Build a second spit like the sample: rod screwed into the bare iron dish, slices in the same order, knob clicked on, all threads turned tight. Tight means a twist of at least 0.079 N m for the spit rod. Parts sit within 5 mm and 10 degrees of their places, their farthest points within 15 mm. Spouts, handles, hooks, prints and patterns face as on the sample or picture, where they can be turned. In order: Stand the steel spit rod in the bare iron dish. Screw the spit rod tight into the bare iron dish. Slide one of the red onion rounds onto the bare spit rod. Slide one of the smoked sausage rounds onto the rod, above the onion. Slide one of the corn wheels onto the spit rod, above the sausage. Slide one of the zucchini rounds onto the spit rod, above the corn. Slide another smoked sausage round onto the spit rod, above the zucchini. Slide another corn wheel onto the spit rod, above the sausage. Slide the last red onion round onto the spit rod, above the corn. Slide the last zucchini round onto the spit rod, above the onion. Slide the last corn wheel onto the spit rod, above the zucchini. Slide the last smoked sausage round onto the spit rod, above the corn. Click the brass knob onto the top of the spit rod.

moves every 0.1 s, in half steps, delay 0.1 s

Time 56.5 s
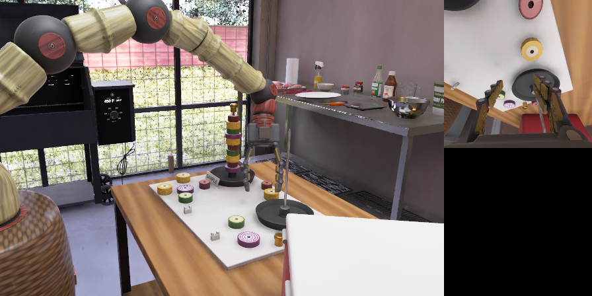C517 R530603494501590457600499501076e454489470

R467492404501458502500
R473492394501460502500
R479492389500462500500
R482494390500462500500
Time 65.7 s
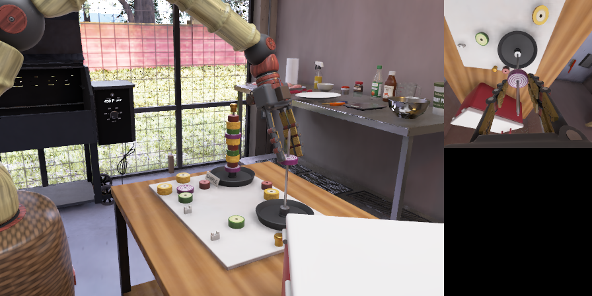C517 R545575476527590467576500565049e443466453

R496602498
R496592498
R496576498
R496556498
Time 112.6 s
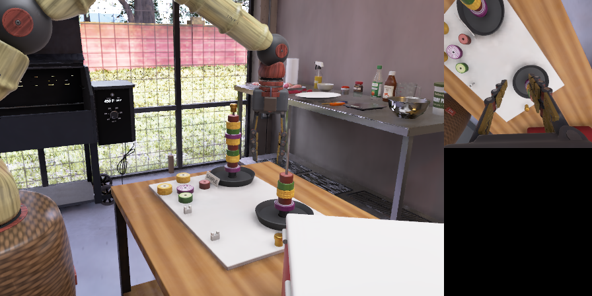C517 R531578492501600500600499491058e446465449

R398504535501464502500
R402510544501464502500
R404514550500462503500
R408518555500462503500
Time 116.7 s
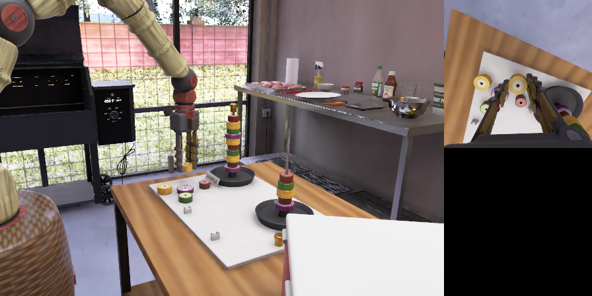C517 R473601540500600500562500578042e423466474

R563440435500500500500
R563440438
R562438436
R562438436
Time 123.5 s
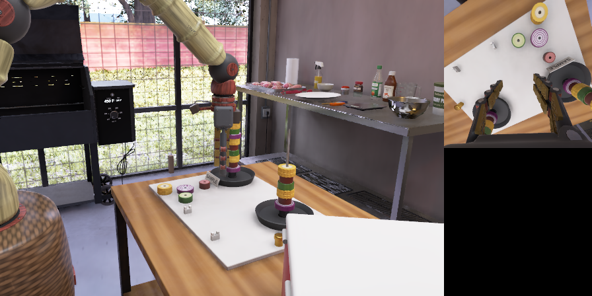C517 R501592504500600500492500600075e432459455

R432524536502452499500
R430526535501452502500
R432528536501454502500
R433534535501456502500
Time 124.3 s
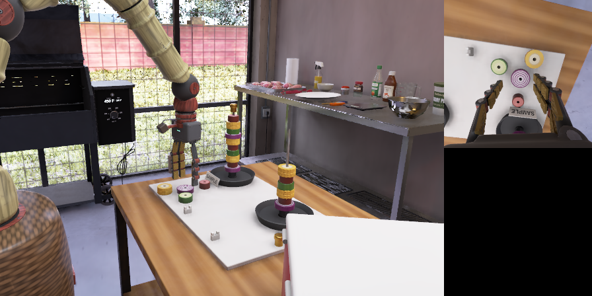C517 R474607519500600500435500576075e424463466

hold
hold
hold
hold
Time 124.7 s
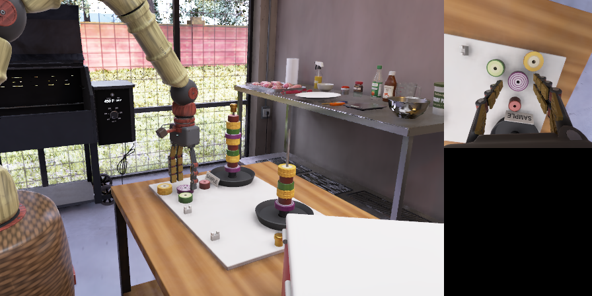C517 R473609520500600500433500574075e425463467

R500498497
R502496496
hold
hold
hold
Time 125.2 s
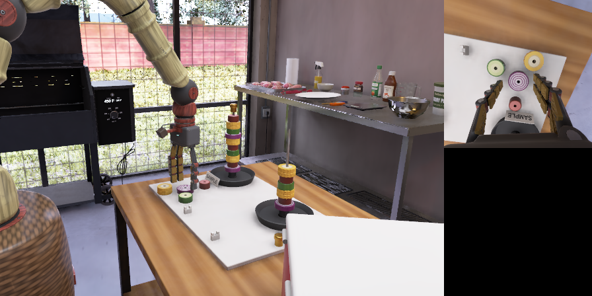C517 R474609520500600500433500574075e425463467

R498506497
R499516498500500500470
R499522498
R500518500
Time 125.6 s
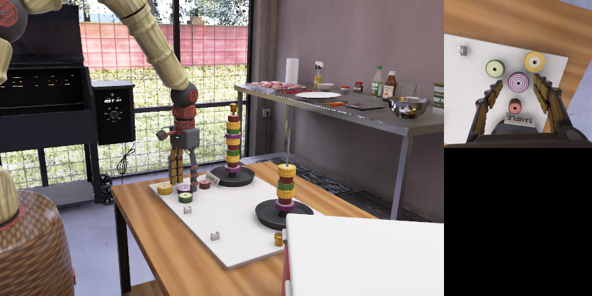C517 R474612520499600500433500574075e426465468

hold
R498500497
hold
hold
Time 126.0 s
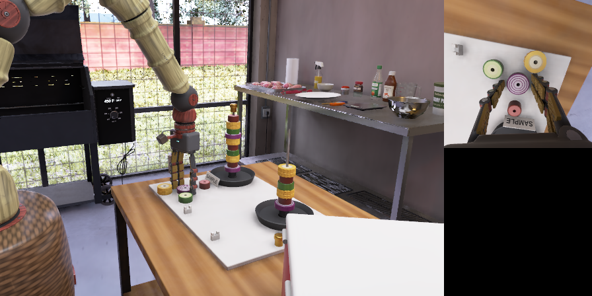C517 R473614520500600500433500574062e426466469

hold
hold
R500474497
R503450495
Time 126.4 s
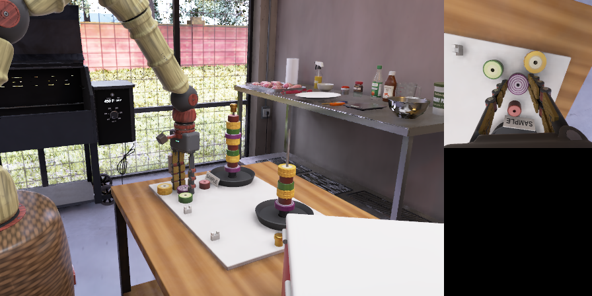C517 R473614520499600500433500574050e426466469

R517424486
R531412475500500500495
R550412466
R563422460
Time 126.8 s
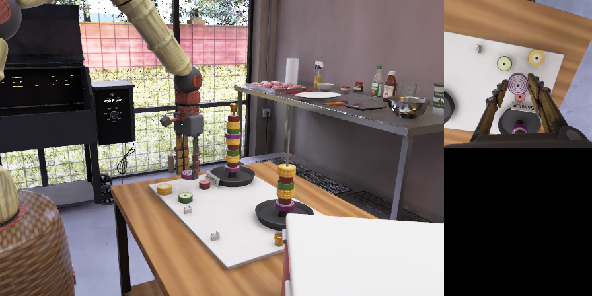C517 R478598517500600501433499574049e423459462

R569426458
R569426458
R566426455
R566426455
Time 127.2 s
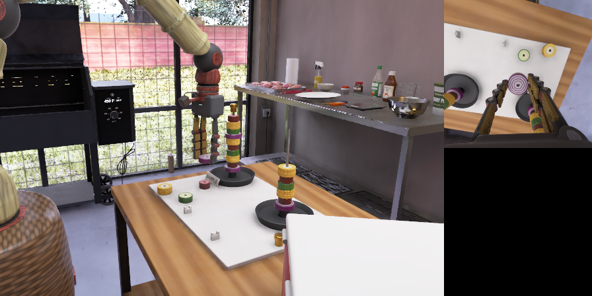C517 R493583508499600500433499574049e425455454

R566426455
R568428457
R568428457
R566428455
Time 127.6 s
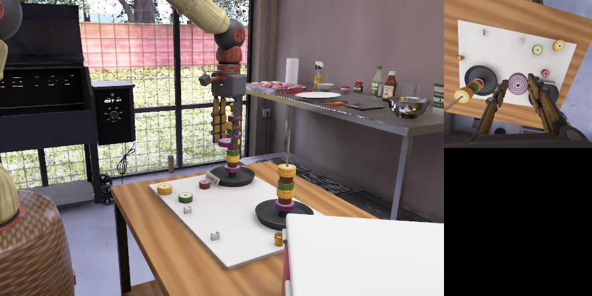C517 R507567499499600500433499574049e427453448

R566428455
R566428455
R566426455
R568430454
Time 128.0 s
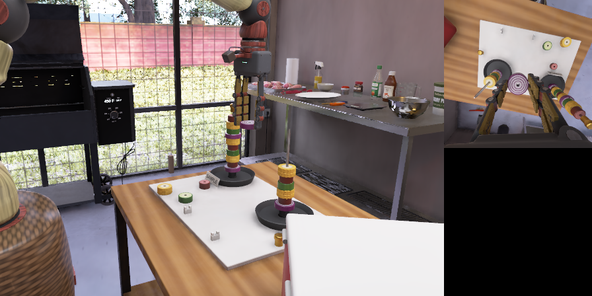C517 R522552490499600500433500574049e432452444

R574444452
R577464449
R572492453502500499500
R559512461
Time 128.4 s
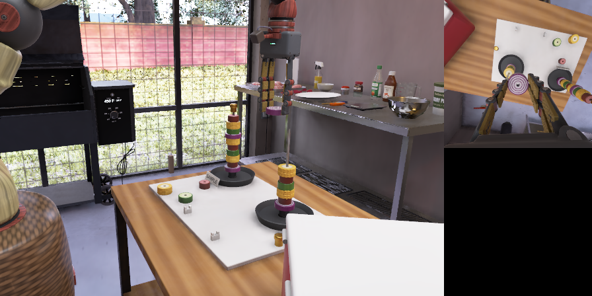C517 R538542480499600500433499574049e440456441

R533516477
R510504490
R496496498
R494496499
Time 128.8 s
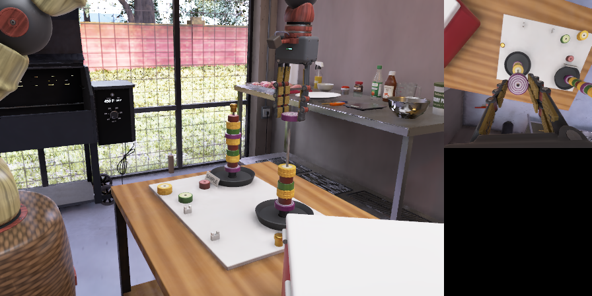C517 R545545475500600501433499575049e446460440

hold
hold
hold
hold
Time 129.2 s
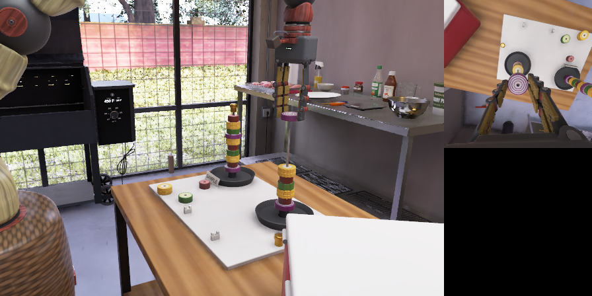C517 R545545475500600501433500575049e446461440

R494496499
R493496501
hold
hold
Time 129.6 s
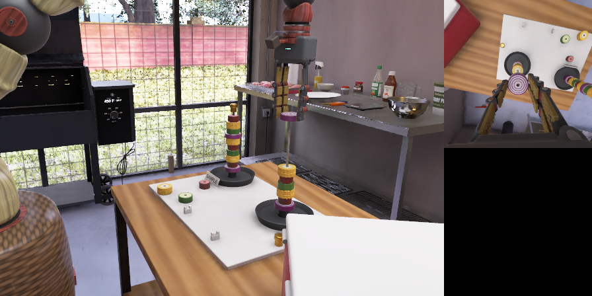C517 R544545475500600501433500574049e446460440

R499498498
hold
R498506497
R496520495
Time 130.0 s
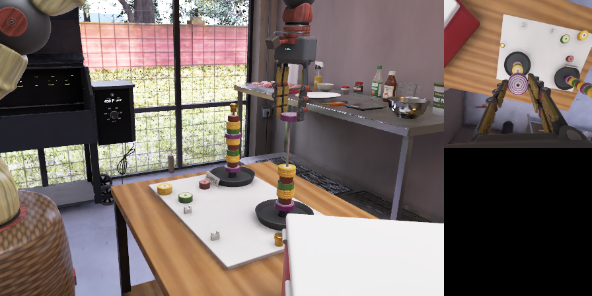C517 R545545476500600501433500575049e446460440

R493530495
R495528497
R496526498
R497530500
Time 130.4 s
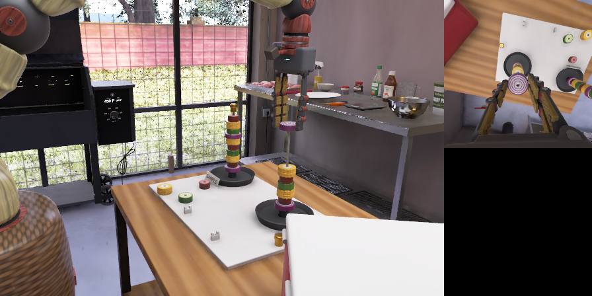C517 R544552475500600501433499575049e447461440

R499550498
R498576497
R496590498
R496586498
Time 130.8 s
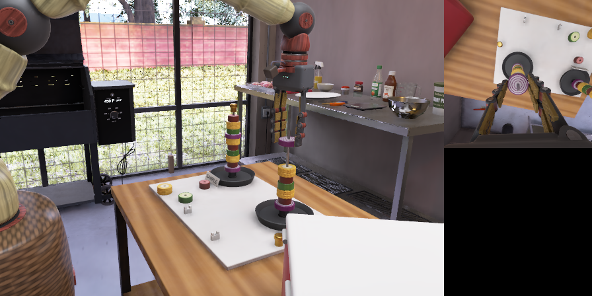C517 R544564475500600501433499575049e449464440

R496568498
R495548497
R495530497
Re519508508
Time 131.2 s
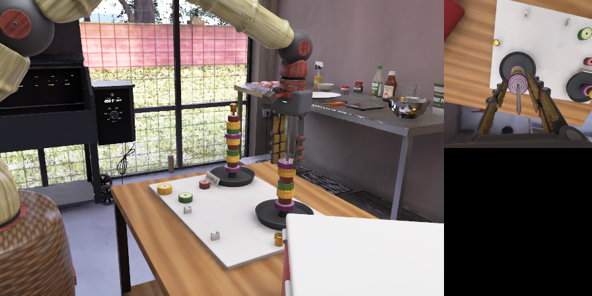C517 R544576475500600501433500574049e452468442

hold
hold
hold
R496504498498500501510
R496500498498500501511
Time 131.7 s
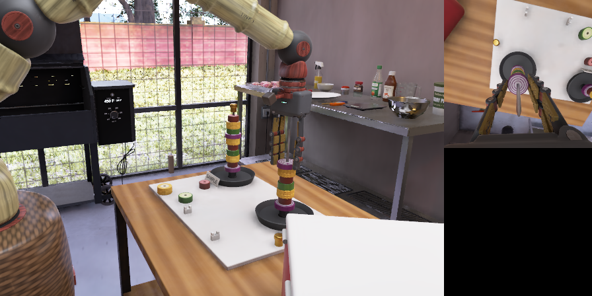C517 R544576475500600501433500574049e452467442

R498498497
hold
hold
R497494500
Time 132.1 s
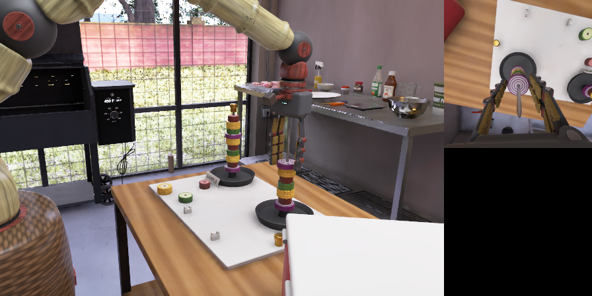C517 R544577475500600500433500574060e452468442

hold
R495494497500500500504
R480492485
R464488470
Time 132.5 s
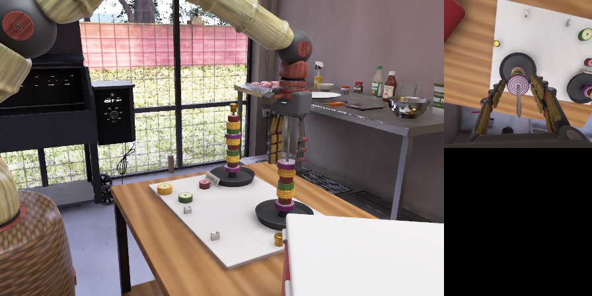C517 R544576474500600500433500574064e452467442

R439486459
R421488461500502500500
R413504490500504500500
R415522524500506500500
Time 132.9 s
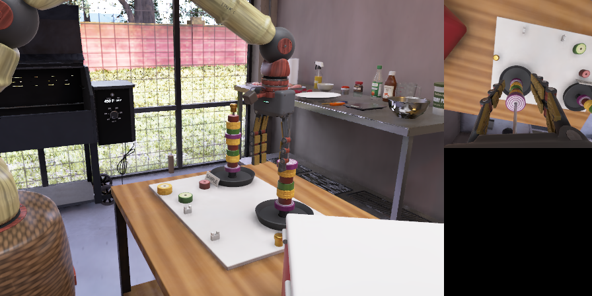C517 R530575467500600500434500575064e443458437

R416538549498508501500
R418540557498508501500
R417538556500508503500
R415536554501508502500
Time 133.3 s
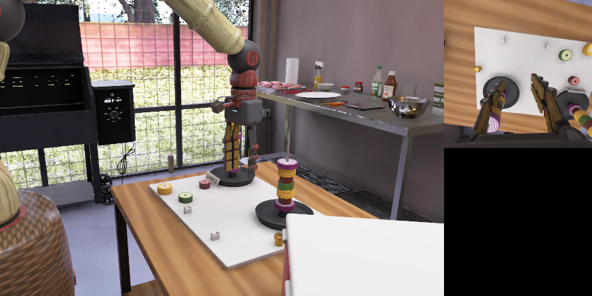C517 R513583478501600500438501579064e434455441

R416536551501508502500
R416538551500508500500
R417538553500510500500
R418540554501510502500
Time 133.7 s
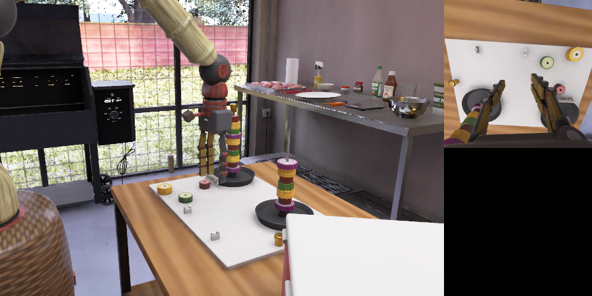C517 R495592489500600499443501582064e428454446

R421542552503508500500
R425546547503506500500
R440548534501504502500
R463546521501504502500
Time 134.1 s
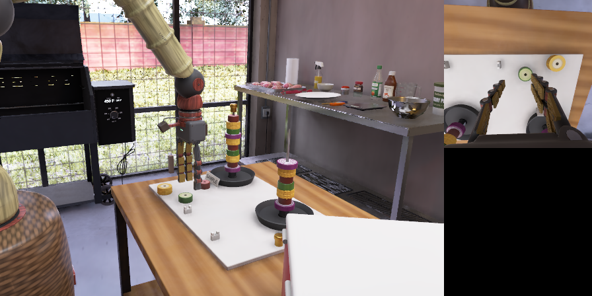C517 R478602501501600500448501586064e424456454

R483532508
R496514501
hold
hold
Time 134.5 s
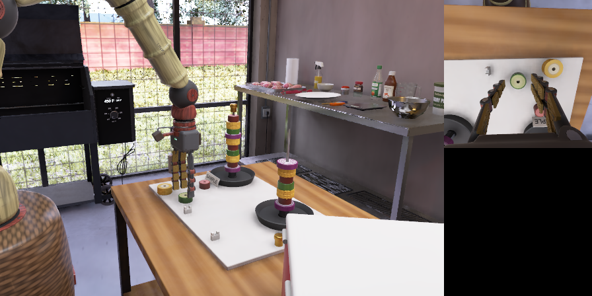C517 R475609503500600500449500586064e425459458

R498496497
hold
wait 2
R502496496
hold
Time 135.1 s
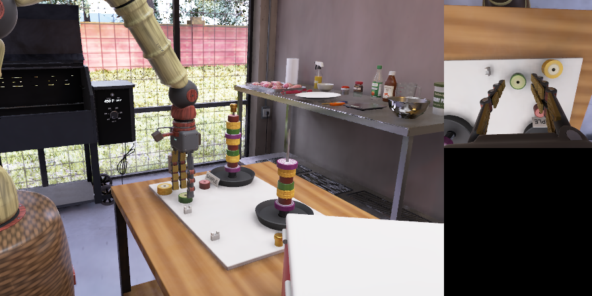C517 R475609503500600500449500586064e425459458

hold
hold
R500508497
R500520497500500500472
R499526498
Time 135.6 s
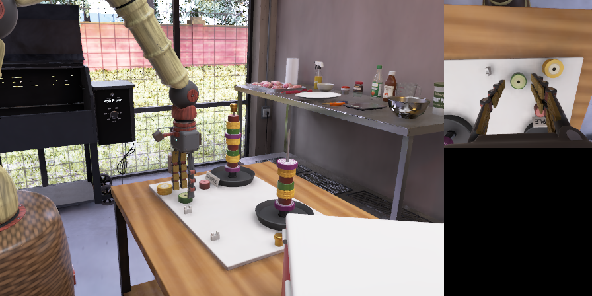C517 R475609503500600500449500586064e425459458

R500522500
R499510498
hold
hold
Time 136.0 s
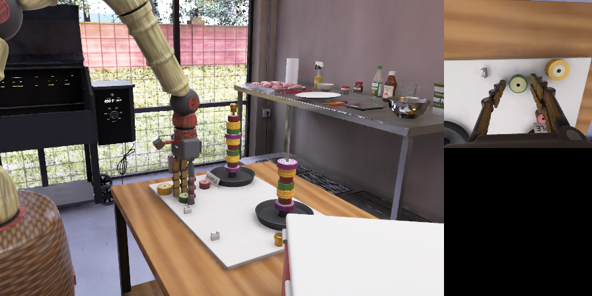C517 R476614504500600500449500586058e427462460

hold
R500498497
hold
hold
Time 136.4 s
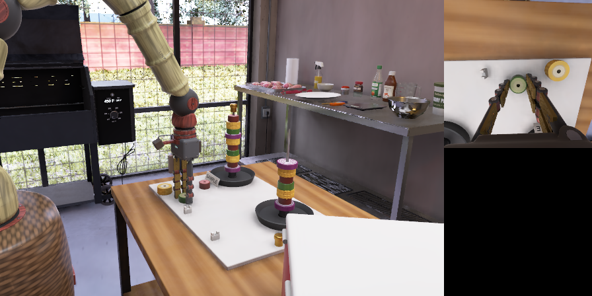C517 R475614503500600500449500586040e427462460

hold
R500474497500500500496
R505448496
R517418492
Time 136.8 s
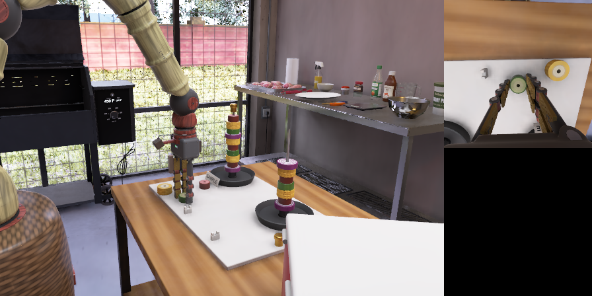C517 R475613503500600500449500586039e427461460

R530406484
R549402479
R563410473
R567414472
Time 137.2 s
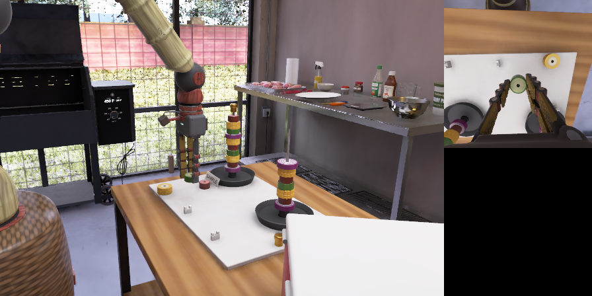C517 R482594501500600500449500586039e422454452

R566414471500500500500
R566412471
R565412472
R565414472
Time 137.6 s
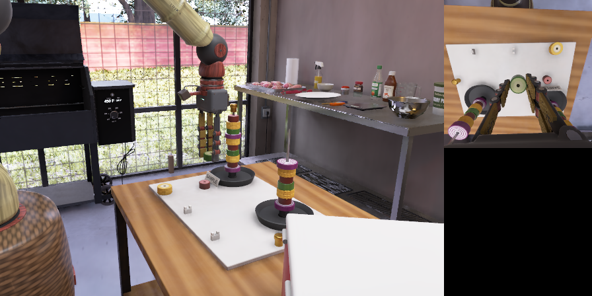C517 R496576495500600501449499586039e423450445

R566414471
R570416470
R574422467
R580434465
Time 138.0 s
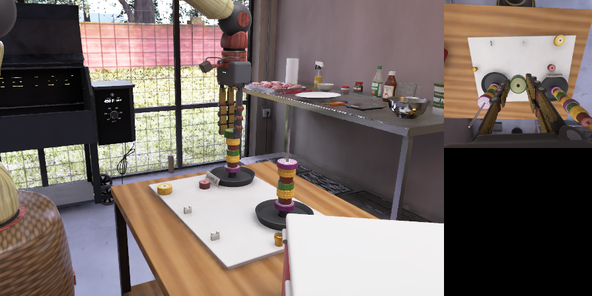C517 R511558489500600500449500586039e426449442

R587444462
R593460460
R595472458
R585486463
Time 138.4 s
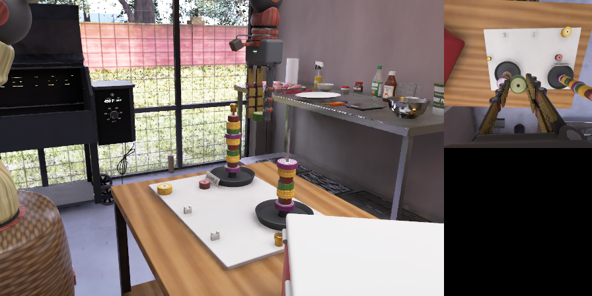C517 R529546482499600500449499586039e436453440

R569494468
R541498481
R514496492
R499494498
